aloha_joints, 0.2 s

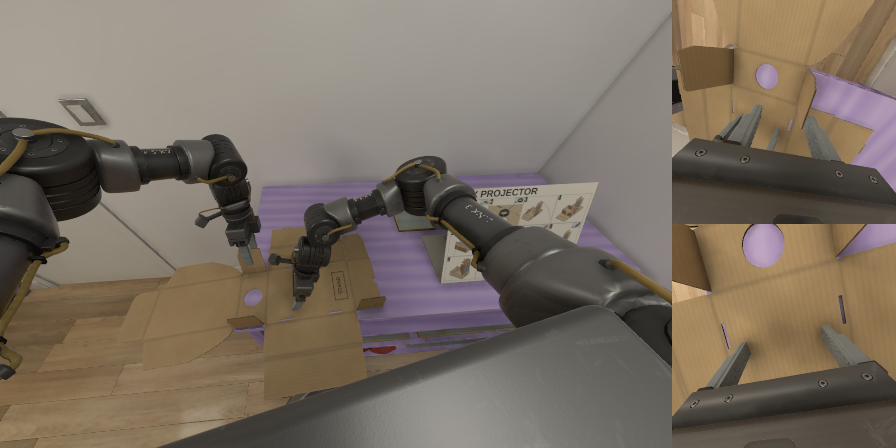R joints 75 9 -108 98 -51 -18 89, 434 27 17, 4 34 -94, 99 -12 0, 100. L joints 97 8 -119 77 -71 25 62, 525 125 128, -24 3 -97, 96 -12 -25, 59. Torso joints 780. Base. Head -15 50. Camera 121 -21 672, 62 -17 -76, -26 -97 0
[1.692, 0.132, -2.079, 1.347, -1.240, 0.445, 1.074, 0.54, 1.312, 0.162, -1.884, 1.708, -0.886, -0.311, 1.549, 0.91, 0.780, 0.000, 0.000, 0.000, -0.261, 0.871]

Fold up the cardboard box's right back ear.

[1.662, 0.195, -2.056, 1.538, -1.222, 0.391, 1.188, 0.54, 1.298, 0.156, -1.892, 1.680, -0.877, -0.312, 1.536, 0.91, 0.780, 0.000, 0.000, 0.000, -0.260, 0.871]
